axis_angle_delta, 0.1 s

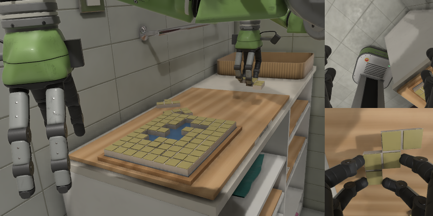R 264 -528 96, 3 -2 -100, 38 93 0, 45, tips 18 -26 146, 18 36 147, -18 12 143, -18 -24 146. L 555 132 168, 0 0 -100, 30 -95 0, 126, tips 18 74 147, 18 -74 147, -18 -74 147, -18 74 147. Base. Camera 357 451 330, 18 -93 -31, -98 -16 -8

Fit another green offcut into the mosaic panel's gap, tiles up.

right position: 3.6 4.8 0.0; rotation: -0.04 -1.00 0.00 0.9; gripper: 3.1; thumb: 0.0 1.5 -0.5; index: 0.0 -2.7 -0.7; middle: 0.0 -0.8 -0.3; ring: 0.0 1.8 -0.6
left position: 0.0 0.0 0.0
base: 0.0 0.0 0.0
